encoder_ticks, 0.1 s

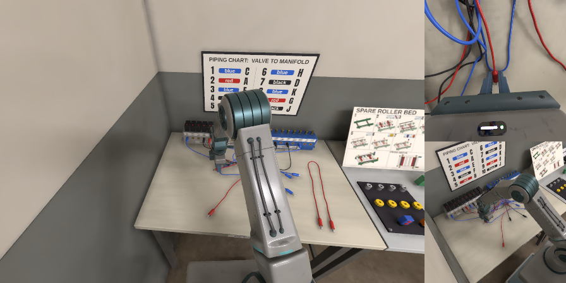R joints -15 42 -5 99 4 39 -86, 579 102 19, -1 -1 -100, -100 -7 1, 12. Torso joints 507. Base. Camera 8 148 706, 75 -2 -66, -2 -100 0
1878,2530,1992,3178,2098,2491,1067,12,507,0,0,2048

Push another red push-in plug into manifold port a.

1845,2506,1969,3168,2117,2528,1156,0,507,0,0,2048
